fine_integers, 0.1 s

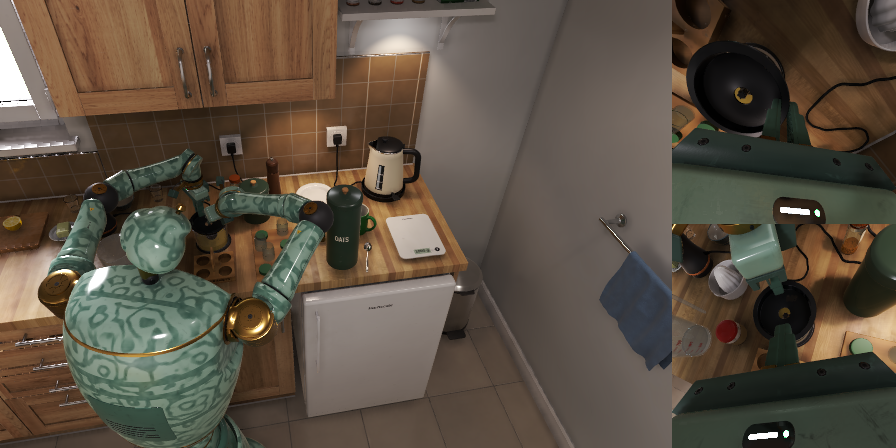R 539 36 165, 45 53 -72, 74 -68 -3, 0. L 615 129 105, 1 0 -100, 65 76 0, 10. Base. Camera -591 -523 1215, 74 10 -67, 16 -99 2
53855,3633,16531,-24289,-10484,-9510,0,61490,12862,10499,10846,29395,1,1010,0,0,0

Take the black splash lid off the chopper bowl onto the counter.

53453,3092,17247,-25305,-9164,-8021,36,61473,12920,12433,10844,29382,5,37,-11,-28,-4
